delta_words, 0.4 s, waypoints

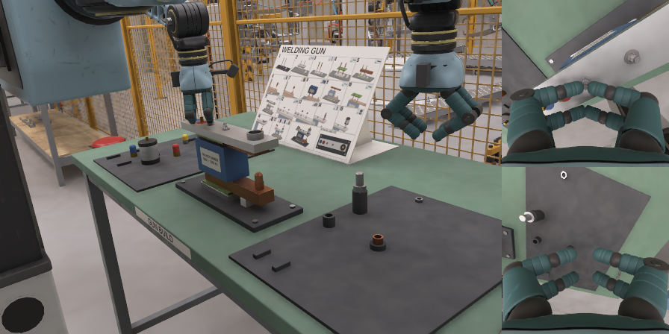R 252 216 663, 0 100 0, 81 0 -59, 18, tips 19 -17 109, 19 17 109, -19 17 109, -19 -16 109. L -125 234 948, 1 100 0, 6 0 -100, 3, tips 19 10 108, 19 -10 108, -19 -6 107, -19 5 107. Base. Camera 381, -3 33 94, 100 9 0

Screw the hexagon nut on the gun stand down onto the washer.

R right 1 near 1 open 1t500500500i500500500m500500500r500500500 L down 1 away 2 cw 9 close 3t500491493i500513491m500511491r500490492 B501500500
